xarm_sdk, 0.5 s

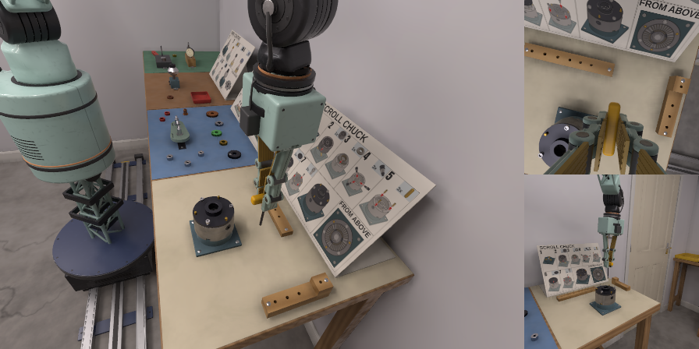R -255 -858 1053, 4 0 -100, -74 -67 -3, 14. Base. Camera -640 -920 1419, 77 15 -62, 27 -96 9
arm.set_servo_cartesian([-255.5, -858.3, 1052.8, -178.2, -1.5, -48.1])
arm.set_gripper_position(69)
base.move(0.0, 0.0, 0.0)

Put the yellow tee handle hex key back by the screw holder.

arm.set_servo_cartesian([-271.5, -898.2, 1043.6, -178.3, -2.9, -26.6])
arm.set_gripper_position(52)
base.move(0.1, 0.1, 0.0)
